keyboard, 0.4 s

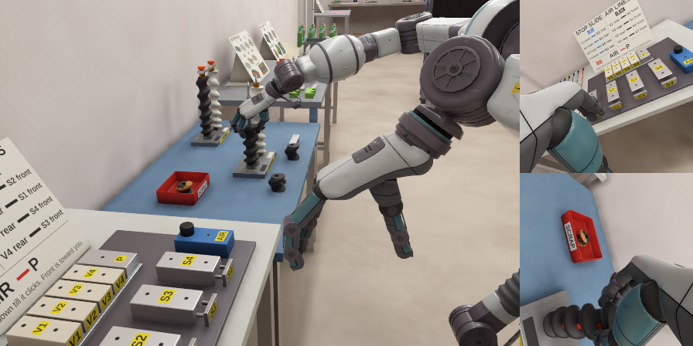R -54 498 1521, -16 86 49, -95 0 -32, 38, tips 21 28 153, 34 83 155, 9 90 155. L 108 335 505, 0 100 0, 100 0 0, 119, tips 22 14 152, 30 -130 154, 6 -130 154. Base. Camera 664, -1 40 92, 100 4 0

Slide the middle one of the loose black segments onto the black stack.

R> z6 thumb 0 -6 0 index 0 5 -1 middle 0 5 0
